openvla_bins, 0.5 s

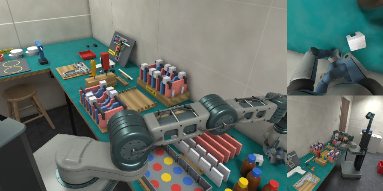R 542 247 876, 20 78 59, -7 -59 81, 35, tips 0 -27 158, -14 0 132, 0 27 158, 23 0 97. Base. Camera 699, 1 -85 -53

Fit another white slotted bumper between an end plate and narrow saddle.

127 114 120 128 129 128 52 128 129 128 128 128 128 128 128 128 128 128 128 128 128 128
